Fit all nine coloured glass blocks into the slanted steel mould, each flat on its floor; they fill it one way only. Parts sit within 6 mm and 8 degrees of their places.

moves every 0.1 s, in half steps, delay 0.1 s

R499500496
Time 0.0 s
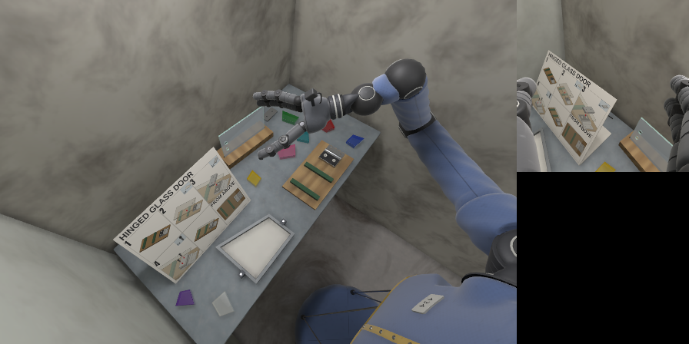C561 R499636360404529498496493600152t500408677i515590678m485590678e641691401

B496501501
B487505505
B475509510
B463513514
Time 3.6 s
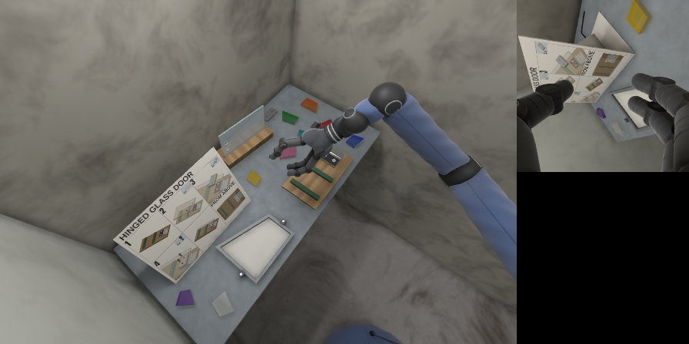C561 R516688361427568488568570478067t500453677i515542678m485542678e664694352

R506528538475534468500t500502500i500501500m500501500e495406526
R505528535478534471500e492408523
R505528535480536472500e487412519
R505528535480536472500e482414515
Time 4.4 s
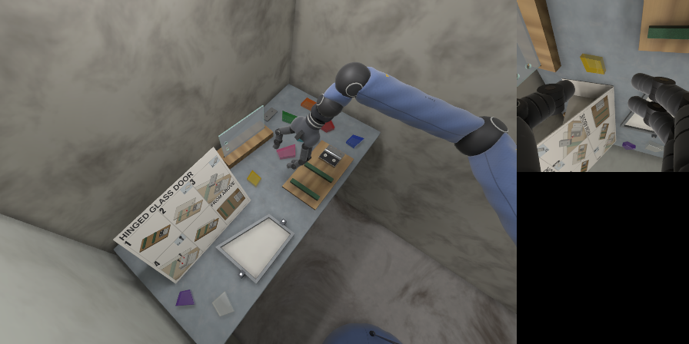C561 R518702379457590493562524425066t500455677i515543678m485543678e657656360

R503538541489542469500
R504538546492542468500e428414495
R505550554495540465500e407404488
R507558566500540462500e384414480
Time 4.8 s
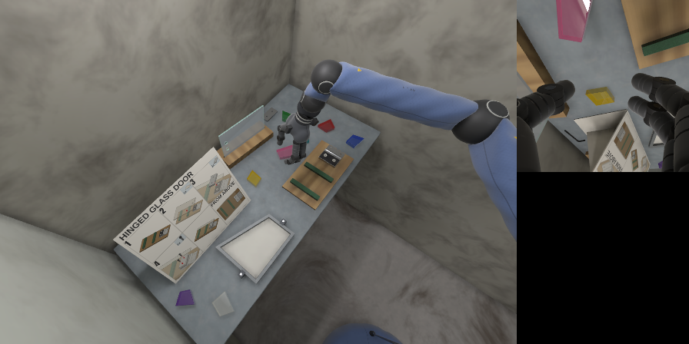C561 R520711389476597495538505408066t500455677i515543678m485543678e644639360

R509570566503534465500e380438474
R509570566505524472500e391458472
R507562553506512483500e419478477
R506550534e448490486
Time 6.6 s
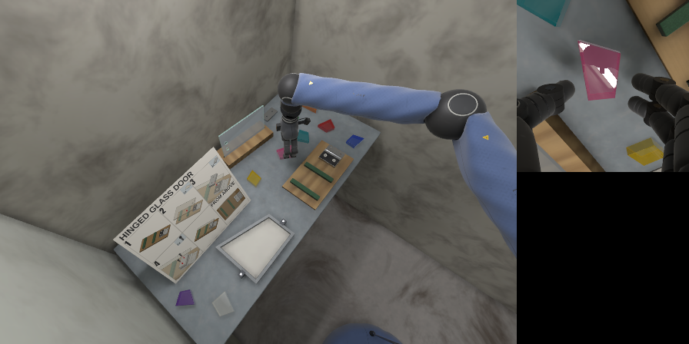C561 R523730408500600500517500401066t500455677i515543678m485543678e615623353

R504542512e486512497
R501552503
R501548498
R501534496
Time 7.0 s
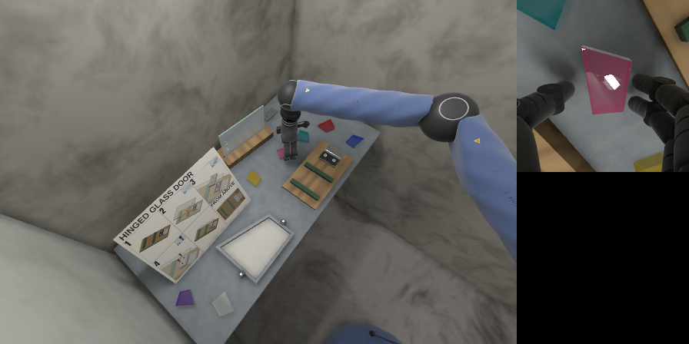C561 R523740410500600500517500401066t500455677i515543678m485543678e613625352

R501514496
R501504496
hold
hold
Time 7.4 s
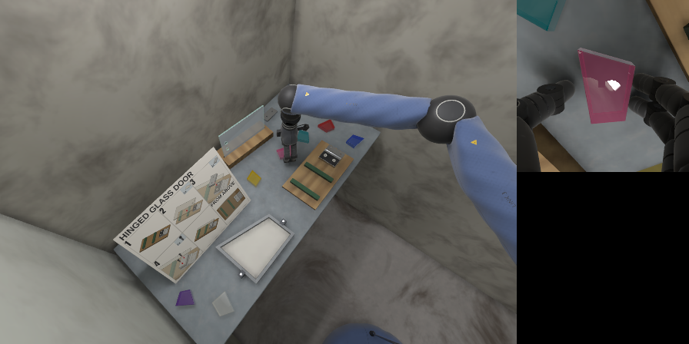C561 R524743410500600500517500401066t500455677i515543678m485543678e613627353

R499502497
R499506497
R499508497
R501500498
hold
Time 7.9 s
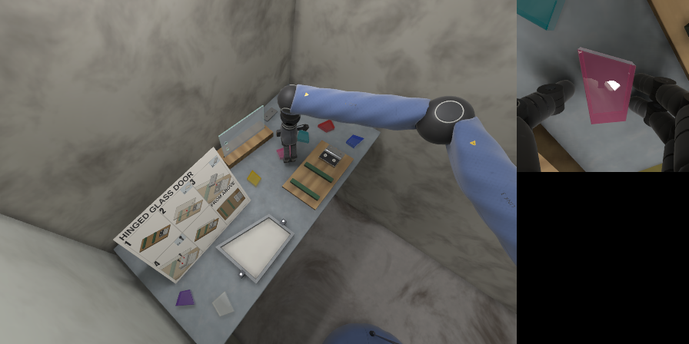C561 R523743410500600500517500401066t500455677i515543678m485543678e612628353

hold
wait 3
R499494496
R499490496t500504500i500496500m500496500
Rt500512500i500488500m500488500
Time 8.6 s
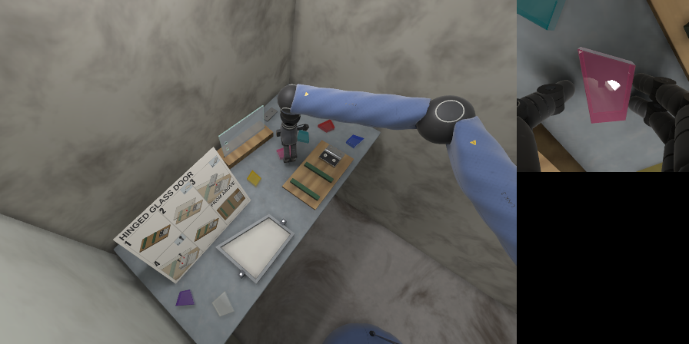C561 R523743410500600500517500401066t500455677i515543678m485543678e612627353

Rt500512500i500488500m500488500
Rt500500499i500501500m500501500
Rt500502498i500500499m500500499
Rt500509497i500494498m500495498
Rt500520496i500484497m500484497
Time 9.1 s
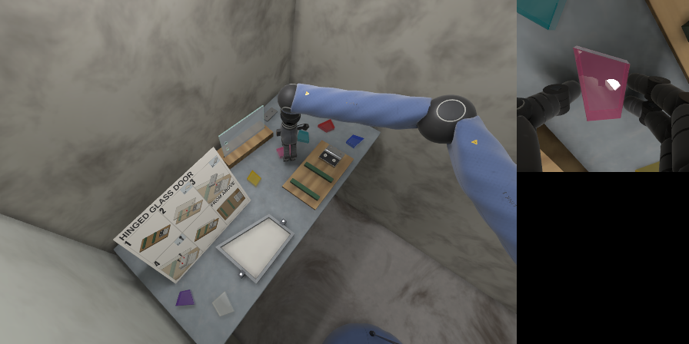C561 R523742410500600500517500401050t500463676i515537678m485536678e613627353

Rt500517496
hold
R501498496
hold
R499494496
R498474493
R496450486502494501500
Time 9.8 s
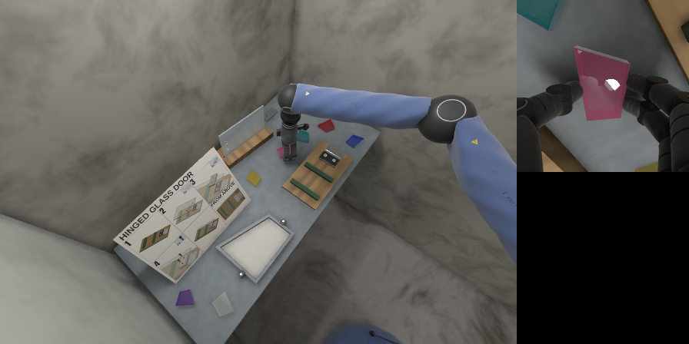C561 R523742410500600500517500401046t500466676i515535678m485534678e613627353

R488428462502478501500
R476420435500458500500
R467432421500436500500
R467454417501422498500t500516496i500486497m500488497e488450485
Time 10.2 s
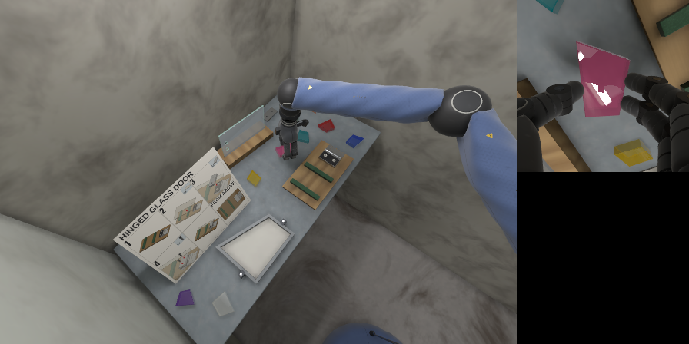C561 R521729402499600501532501405042t500468675i515533678m485531678e616618352

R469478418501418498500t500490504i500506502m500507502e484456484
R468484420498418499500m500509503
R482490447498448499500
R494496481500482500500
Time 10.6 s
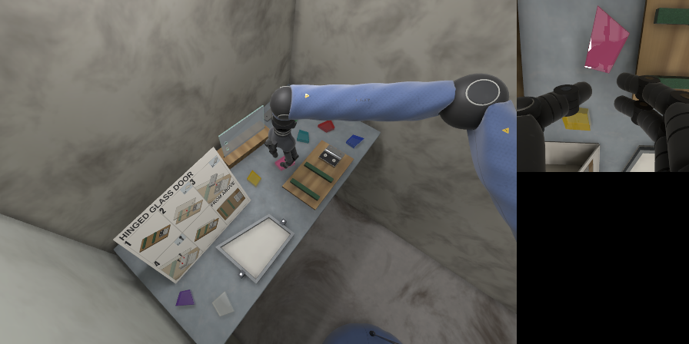C561 R514722385500600501580501440033t500472675i515528677m485528677e614608349

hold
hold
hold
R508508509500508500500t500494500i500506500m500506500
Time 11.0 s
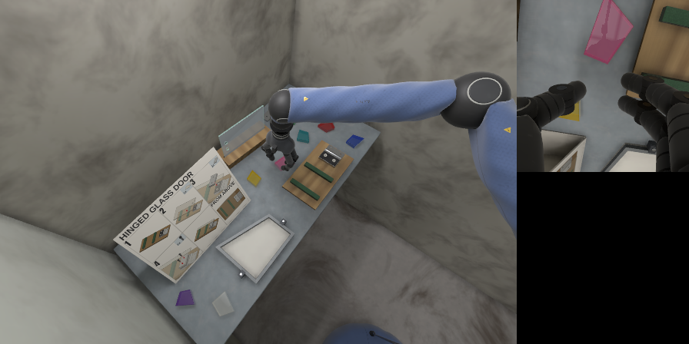C561 R513722383500600501584500446039t500468676i515530678m485530678e614607349

R515518524500518500500t500488500i500512500m500512500
R522528535498536499500t500489500
R523532537498552499500
R521536532499556497500
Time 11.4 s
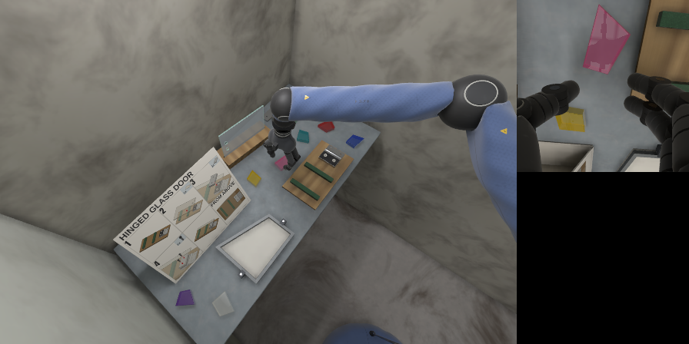C561 R516725388500600500576500435059t500459676i515540678m485540678e615610350

R517536525499550497500
R510534514500532500500
R506530506500516500500
R504518501
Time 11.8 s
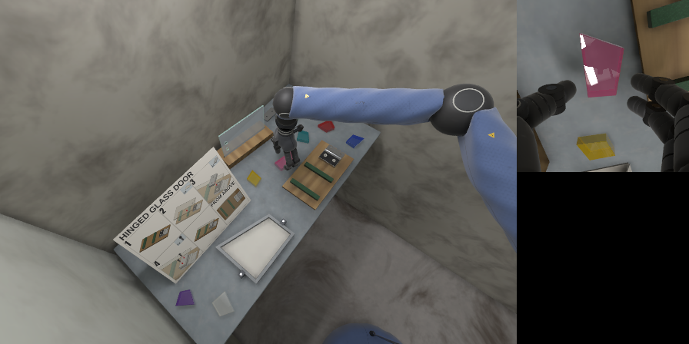C561 R519733394501600499549498413063t500456676i515542678m485542678e615618352

hold
hold
hold
hold
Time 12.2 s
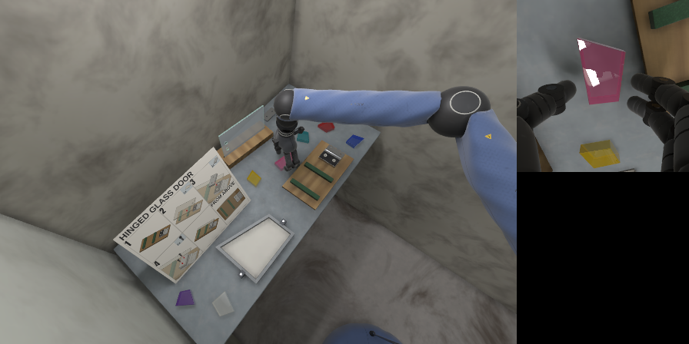C561 R520735394501600498547498412063t500456676i515542678m485542678e615620352

hold
R501500498
R500500500
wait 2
R501498496
hold
R499504496t500502500i500499500m500498500
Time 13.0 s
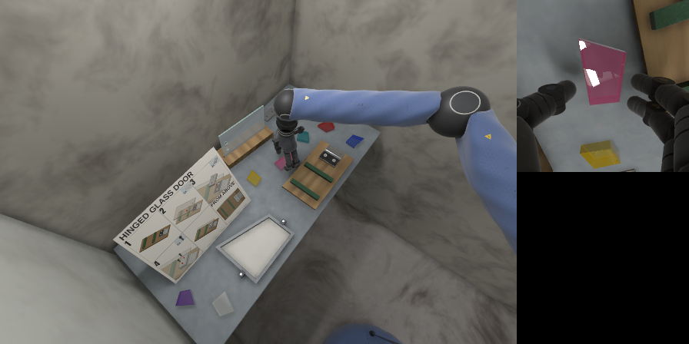C561 R520735395501600498547498412063t500456676i515542678m485542678e615620352

R499512496t500507499i500495500m500495499
R499520496502502501500t500503500i500498500m500498500
R499526497t500507499i500494499m500494499
R501526498t500498500i500501500m500501500e494510500
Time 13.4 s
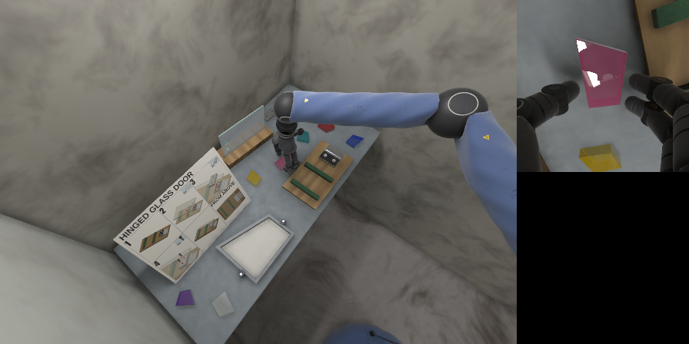C561 R520738394501600499547499412056t500461676i515539678m485539678e615621353

R501520498t500497501
R501510496t500496501
hold
R499500497
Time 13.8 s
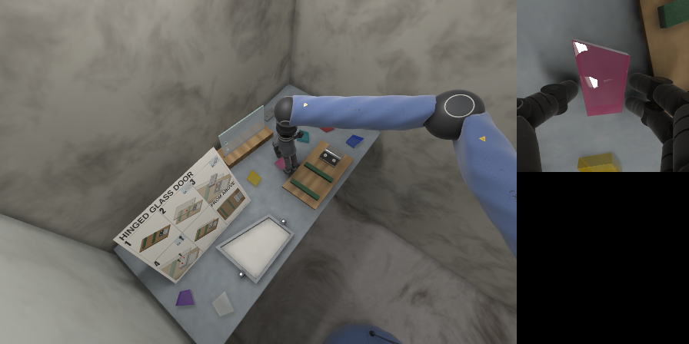C561 R520742394501600499546499411058t500459677i515540678m485539678e615623353

Rt500504500i500496501m500497501
Rt500505500i500490501m500490501
Rt500505500i500495500m500495500
Rt500505500i500494500m500494500
Rt500501499i500498499m500498499
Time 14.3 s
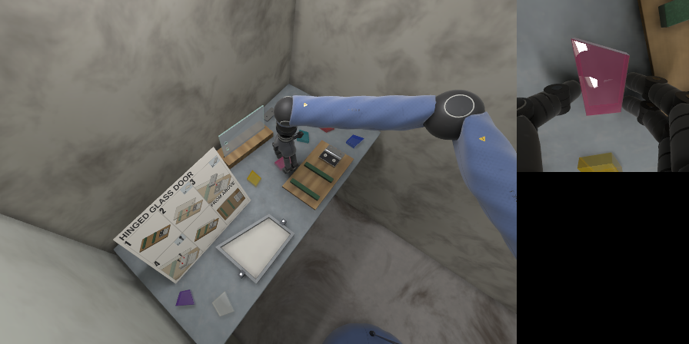C561 R519742394501600499546499411048t500463677i515534679m485534679e614623353

Rt500507498i500493498m500493498
Rt500514496i500488497m500489497
Rt500519495i500486497m500486497
Ri500486497
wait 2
R499474496500498500500
R497448490500494500500
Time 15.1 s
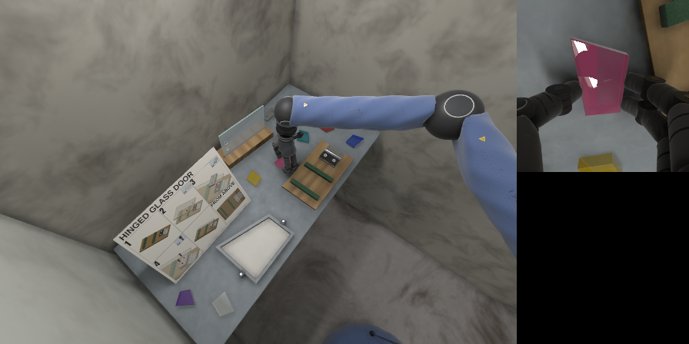C561 R520742394501600499547499412044t500465676i515532678m485532678e614623353

R487420475500476500500
R477412456500456500500
R463424441500436500500
R458450431500424500500e468448476
